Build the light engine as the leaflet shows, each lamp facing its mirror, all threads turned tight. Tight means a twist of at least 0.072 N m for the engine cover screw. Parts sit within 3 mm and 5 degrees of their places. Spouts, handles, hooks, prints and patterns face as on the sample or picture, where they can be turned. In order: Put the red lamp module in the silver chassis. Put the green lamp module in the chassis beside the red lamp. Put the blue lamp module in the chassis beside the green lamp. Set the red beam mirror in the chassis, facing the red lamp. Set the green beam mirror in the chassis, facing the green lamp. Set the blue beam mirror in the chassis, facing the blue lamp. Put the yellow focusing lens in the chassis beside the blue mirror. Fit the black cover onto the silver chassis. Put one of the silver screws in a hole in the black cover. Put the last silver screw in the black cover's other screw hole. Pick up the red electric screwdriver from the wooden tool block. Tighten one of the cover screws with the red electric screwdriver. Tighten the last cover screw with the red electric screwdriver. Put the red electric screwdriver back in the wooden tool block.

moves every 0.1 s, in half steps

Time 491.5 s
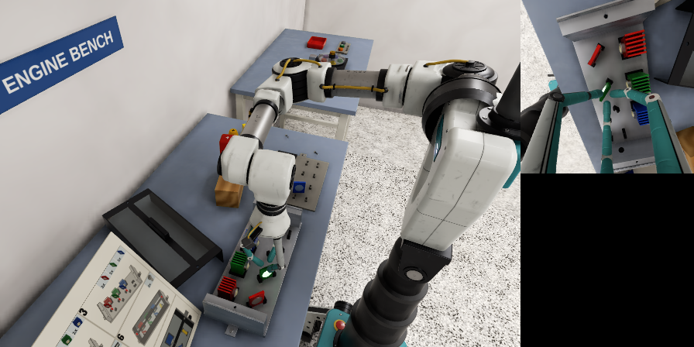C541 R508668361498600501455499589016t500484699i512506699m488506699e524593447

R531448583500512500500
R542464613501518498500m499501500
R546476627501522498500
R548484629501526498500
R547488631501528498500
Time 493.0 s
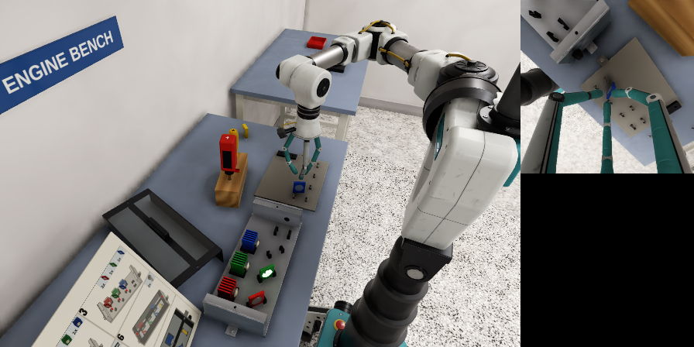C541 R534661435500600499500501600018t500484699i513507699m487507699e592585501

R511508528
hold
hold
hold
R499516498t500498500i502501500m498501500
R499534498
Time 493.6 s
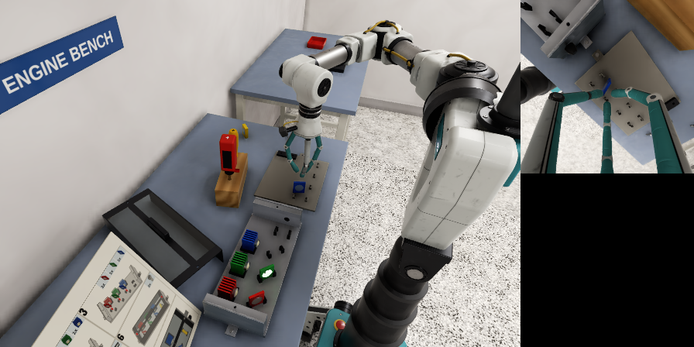C541 R535663438500600500500500600019t500484699i513508699m486508699e596585502

R499550498
R499554498502502501500m499501500
R501548498
R501536496
R501520496500500500500
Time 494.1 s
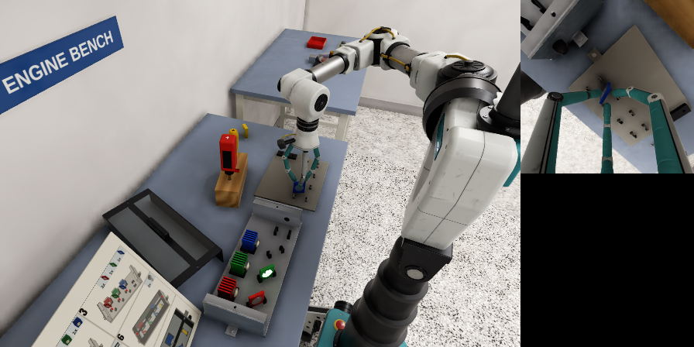C541 R535673438500600500501500600022t500482699i515509699m484509699e595589501

hold
hold
hold
Rt500501500i498499500m502499500
Rt500503500i497498500m504498500
Ri497498500
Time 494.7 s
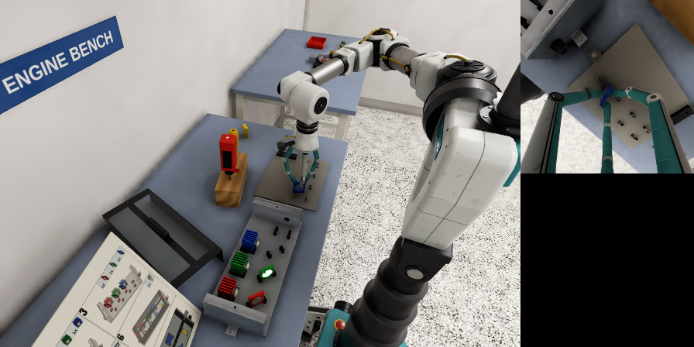C541 R535674438500600500501500600017t500484699i513507699m487508699e595590501

Rt500503500i497498500m504498500
Rt500503500i497498500m504498500
Rt500503500i497498500m504498500
Rt500503500i497498500m503498500
Rt500504500
Rt500502500i497498499m503498499
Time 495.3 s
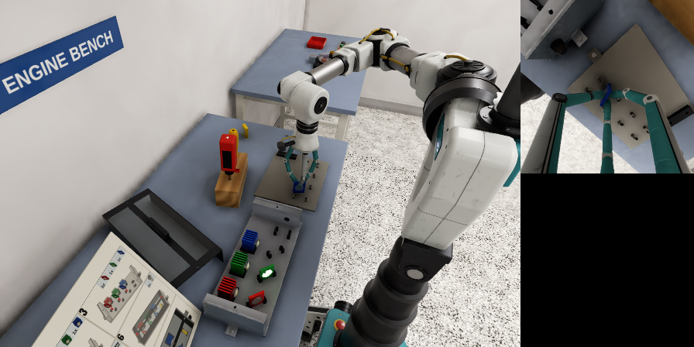C541 R535674438500600500501500600008t500488699i509505699m492505700e595590501

Rt500506497i491495496m510494496
Rt500511495i484491493m516490493
Rt500512495
Rt500513496i488491495m512491494
hold
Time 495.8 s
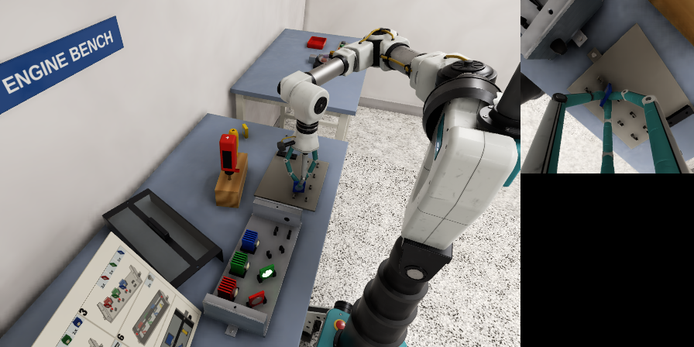C541 R535674438500600500501500600002t500490698i505504698m496504698e595590501

Rm512490494
Ri489490494
hold
hold
R503476490
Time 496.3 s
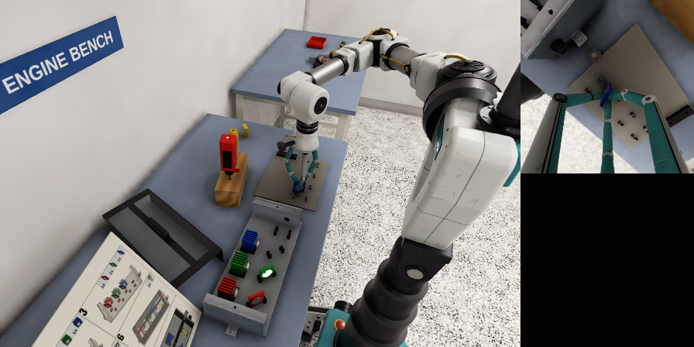C541 R535674438500600500501500600002t500490699i505503698m496504698e595590501

R508456477500498500500e498480501
R517448447500492500500m511489494e476480498
R530456413500486500500i490490495e449488490
R537470388500480500500
R540480376500476500500
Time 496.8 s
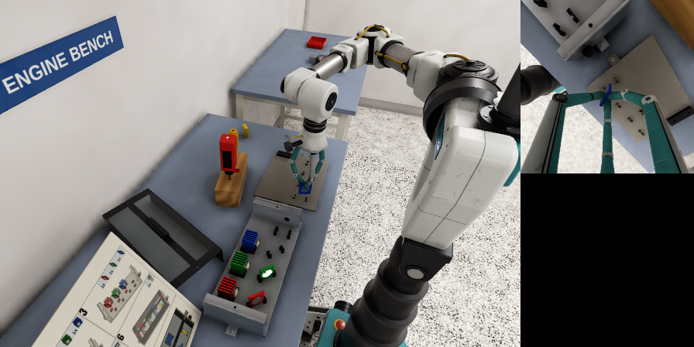C541 R539666426500600500494500600002t500489699i505503698m495503698e587587500

R531486372500474500500
R519490370501474498500
R492492371500474500500i491489495m510489494
R467492377498474499500e366508416
R439492388498474499500
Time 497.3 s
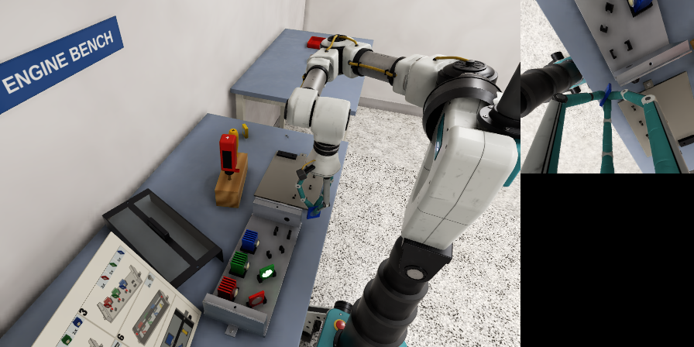C541 R541665402500600501477499597002t500489699i505503698m496503698e556591486

R419492401498476499500
R407494415498476499500
R404494426499478502500
R414498437499482502500t500513495i491489495m509489495
R425504446499488502500
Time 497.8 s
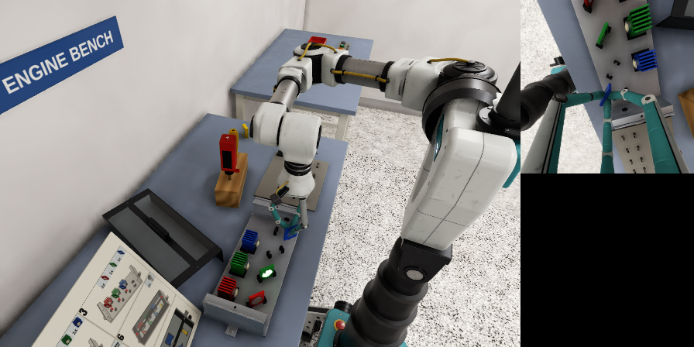C541 R521663382500600500459500591002t500489699i505503698m496503698e537591469

R447514461
R466520474
hold
hold
R499502498t500514495i492489496m508489496
